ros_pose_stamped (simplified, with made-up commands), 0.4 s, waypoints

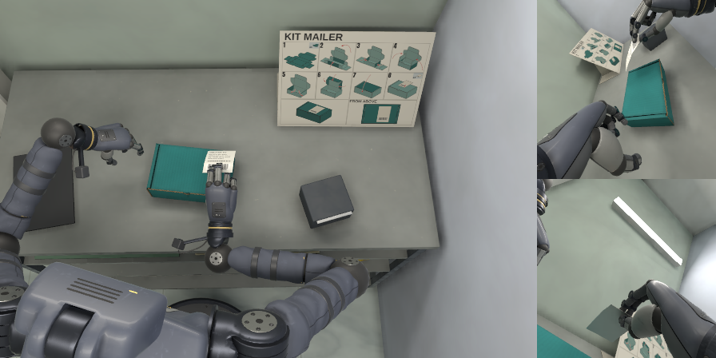R 490 -76 183, 92 8 -39, 39 4 92, 0, tips 15 42 123, 23 53 124, 6 54 124, -10 42 56, -22 42 51. L 527 179 131, 0 0 -100, -48 88 0, 37, tips 15 -11 124, 15 -82 126, 6 -44 75, -10 -41 66, -21 -39 60. Base. Camera 40 -238 1314, 36 2 -93, 9 -100 1
right_pose: {position: {x: 0.4903, y: -0.0760, z: 0.1830}, orientation: {x: 0.563, y: 0.614, z: 0.406, w: 0.376}}
right_gripper: {position: 0.0000}
right_thumb: {thumb_x: 0.0150, thumb_y: 0.0416, thumb_z: 0.1233}
right_index: {index_x: 0.0230, index_y: 0.0535, index_z: 0.1244}
right_middle: {middle_x: 0.0062, middle_y: 0.0543, middle_z: 0.1241}
right_ring: {ring_x: -0.0104, ring_y: 0.0419, ring_z: 0.0561}
right_little: {little_x: -0.0219, little_y: 0.0419, little_z: 0.0509}
left_pose: {position: {x: 0.5271, y: 0.1795, z: 0.1306}, orientation: {x: -0.250, y: 0.968, z: 0.000, w: 0.002}}
left_gripper: {position: 0.0370}
left_thumb: {thumb_x: 0.0153, thumb_y: -0.0110, thumb_z: 0.1241}
left_index: {index_x: 0.0154, index_y: -0.0823, index_z: 0.1255}
left_middle: {middle_x: 0.0065, middle_y: -0.0437, middle_z: 0.0746}
left_ring: {ring_x: -0.0097, ring_y: -0.0406, ring_z: 0.0660}
left_little: {little_x: -0.0214, little_y: -0.0392, little_z: 0.0596}
base: {forward: 0.0000, left: 0.0000, turn_left: 0.000}

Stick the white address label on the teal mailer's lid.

right_pose: {position: {x: 0.5044, y: -0.0064, z: 0.1564}, orientation: {x: 0.573, y: 0.586, z: 0.408, w: 0.403}}
right_thumb: {thumb_x: 0.0160, thumb_y: 0.0458, thumb_z: 0.1216}
right_index: {index_x: 0.0227, index_y: 0.0505, index_z: 0.1234}
right_middle: {middle_x: 0.0062, middle_y: 0.0530, middle_z: 0.1237}
right_ring: {ring_x: -0.0101, ring_y: 0.0418, ring_z: 0.0563}
right_little: {little_x: -0.0215, little_y: 0.0419, little_z: 0.0509}
left_pose: {position: {x: 0.5268, y: 0.1794, z: 0.1302}, orientation: {x: -0.250, y: 0.968, z: -0.001, w: 0.002}}
left_gripper: {position: 0.0371}
left_thumb: {thumb_x: 0.0151, thumb_y: -0.0103, thumb_z: 0.1243}
left_index: {index_x: 0.0155, index_y: -0.0825, index_z: 0.1255}
left_middle: {middle_x: 0.0065, middle_y: -0.0437, middle_z: 0.0747}
left_ring: {ring_x: -0.0098, ring_y: -0.0408, ring_z: 0.0662}
left_little: {little_x: -0.0211, little_y: -0.0385, little_z: 0.0596}
